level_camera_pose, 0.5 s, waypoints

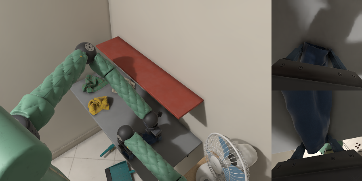R -52 1149 591, 0 100 0, 62 0 -79, 73. L 120 1148 718, 19 97 15, 62 0 -78, 87. Base. Camera 1164, 0 72 69, 100 0 0
R487787398500600500562500421073 L530787429519597515562500422087 B500500500

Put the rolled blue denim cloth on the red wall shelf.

R487787398500600500562500422070
